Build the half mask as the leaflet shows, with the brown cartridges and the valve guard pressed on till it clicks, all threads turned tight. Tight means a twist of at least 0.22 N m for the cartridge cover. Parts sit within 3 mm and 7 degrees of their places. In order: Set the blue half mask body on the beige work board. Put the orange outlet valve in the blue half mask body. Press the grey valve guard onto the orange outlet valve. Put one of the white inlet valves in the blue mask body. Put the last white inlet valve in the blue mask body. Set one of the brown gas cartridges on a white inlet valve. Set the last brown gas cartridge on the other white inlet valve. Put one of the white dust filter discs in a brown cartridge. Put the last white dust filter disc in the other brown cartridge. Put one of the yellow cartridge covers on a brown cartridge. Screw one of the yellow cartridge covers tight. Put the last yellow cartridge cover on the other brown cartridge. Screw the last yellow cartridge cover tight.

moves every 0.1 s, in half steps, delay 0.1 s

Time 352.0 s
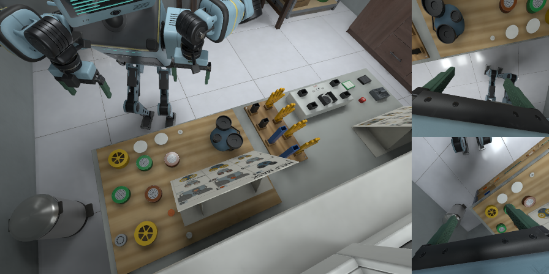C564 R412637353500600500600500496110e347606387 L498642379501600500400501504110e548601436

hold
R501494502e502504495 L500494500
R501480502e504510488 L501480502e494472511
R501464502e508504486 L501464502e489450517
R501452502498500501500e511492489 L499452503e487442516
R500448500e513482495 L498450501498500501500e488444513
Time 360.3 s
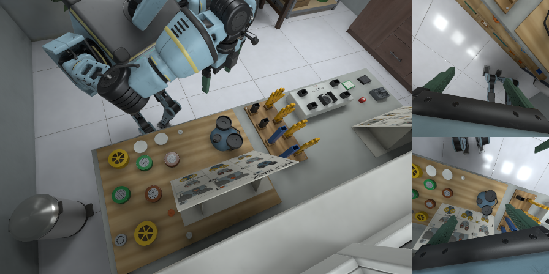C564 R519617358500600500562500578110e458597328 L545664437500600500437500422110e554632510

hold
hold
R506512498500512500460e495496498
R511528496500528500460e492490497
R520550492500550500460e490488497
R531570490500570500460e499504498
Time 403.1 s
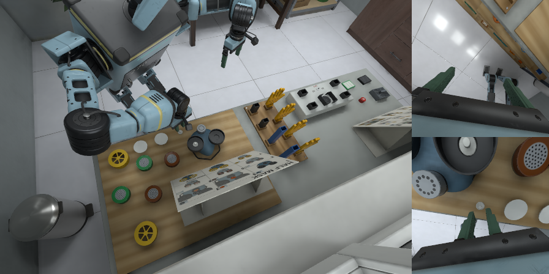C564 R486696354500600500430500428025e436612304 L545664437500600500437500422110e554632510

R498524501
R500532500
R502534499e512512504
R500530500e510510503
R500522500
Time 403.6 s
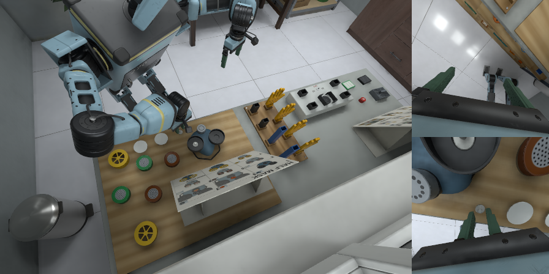C564 R486702355500600500430500429025e437615305 L545664437500600500437500422110e554632510

hold
hold
R500500500500500500475
hold
hold
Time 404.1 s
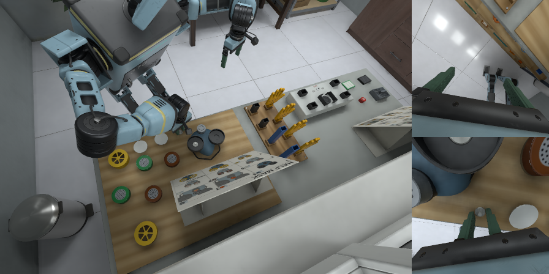C564 R486705354500600500430500429025e438617305 L545664437500600500437500422110e554632510

hold
R500496500
R500484500
R502466499
R509440496
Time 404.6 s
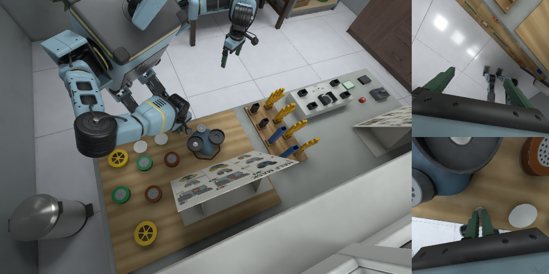C564 R486703355500600500430500429008e438616304 L545664437500600500437500422110e554632510

R521420494
R544418487
R564428483498500501500e519468521
R582450479e534480525
R594468476e546496529
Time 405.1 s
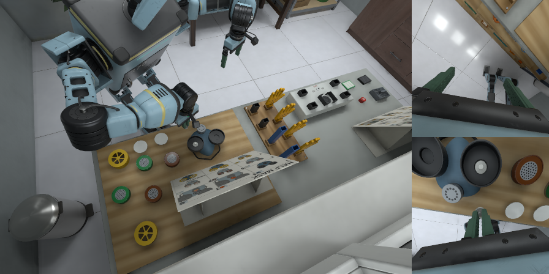C564 R495684352500600500430500429008e437607307 L545664437500600500437500422110e554632510

R597482475e551506532
R599488474
R597494475499500498500
R590502478
R559516486
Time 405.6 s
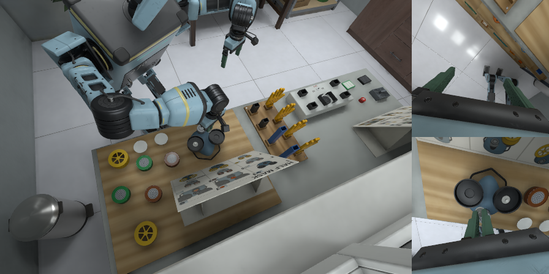C564 R521678345499600500430500429008e452609316 L545664437500600500437500422110e555632510

R525526492
R507520495
hold
hold
hold
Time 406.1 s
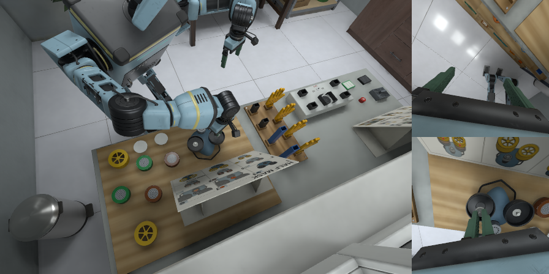C564 R529682343500600500430500429008e457614320 L545664437500600500437500422110e554632510

R500512500
R500522500
R497530499
R497532499
R500528500
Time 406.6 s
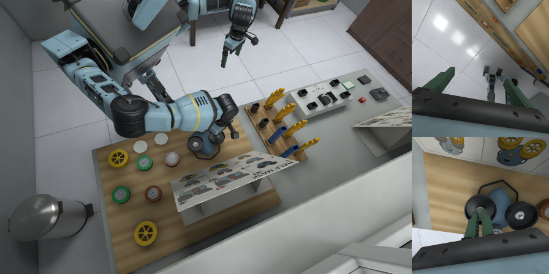C564 R529687342500600500430500429008e458616319 L545664437500600500437500422110e554632510

R500518500
R500510500
hold
hold
R500502500500500500512
hold
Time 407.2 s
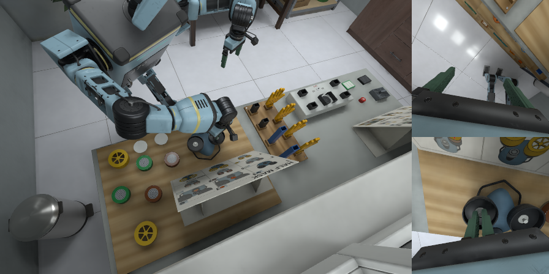C564 R529691342500600500430500429008e458618319 L545664437500600500437500422110e554632510

hold
hold
R500492500
R499482498
R487468490
